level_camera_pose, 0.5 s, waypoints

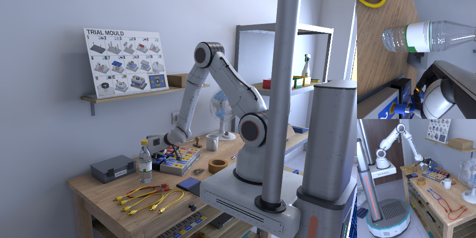R -140 578 1389, -8 68 73, -99 0 -11, 0, tips 23 57 154, 27 71 155, 9 62 91, -14 59 81, -31 59 74. Base. Camera 641, 0 25 97, 100 0 0
R465644597492568573401500489000t500500500i500500500m500500500r500500500l500500500 B500500500

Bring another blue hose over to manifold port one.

R465647597492568573401500489000t507530481i507473479m500502498r500502498l500500499
